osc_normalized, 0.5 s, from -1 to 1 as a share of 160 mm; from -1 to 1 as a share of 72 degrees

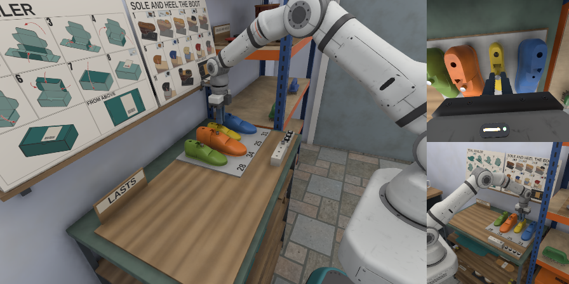R 726 -71 95, 0 0 -100, 25 -97 0, 13. Base. Camera 145 565 501, 61 -61 -51, -73 -68 -7

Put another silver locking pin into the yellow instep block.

[-0.003, 0.000, -0.079, 0.000, 0.000, 0.000, 1.00, 0.000, 0.000, 0.000]
